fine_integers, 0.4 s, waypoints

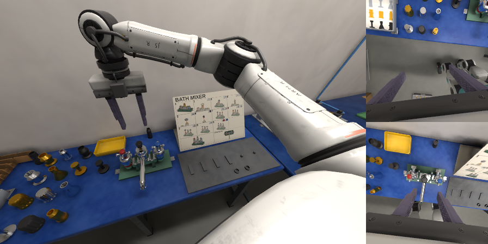R 506 -56 296, 0 0 -100, -25 -97 0, 60. L 320 360 311, 0 0 -100, 0 -100 0, 128. Base. Head -30 40. Camera 144 -42 571, 66 -38 -64, -50 -87 0
50610,-5560,29578,31123,-3926,38,5957,31965,35980,31146,-31416,-30,-4,12800,0,0,0,-5212,6991

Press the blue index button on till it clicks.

50606,-4997,29916,31139,-3955,48,5957,31942,35957,31166,-31419,-30,-7,12800,0,0,0,-5187,6985
